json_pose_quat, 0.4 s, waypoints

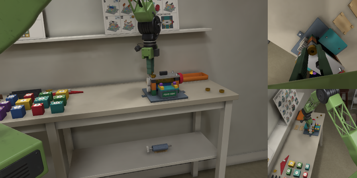R 898 9 111, 0 0 -100, 99 14 0, 23. Base. Camera -22 -497 382, 79 53 -32, 54 -84 -5
{"arm": {"position": [0.898, 0.009, 0.111], "rotation": [0.001, -0.655, -0.756, 0.002], "gripper": 0.023}, "base": [0.000, 0.000, 0.000]}

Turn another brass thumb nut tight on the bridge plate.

{"arm": {"position": [0.899, 0.009, 0.113], "rotation": [0.001, -0.867, -0.499, 0.001], "gripper": 0.000}}
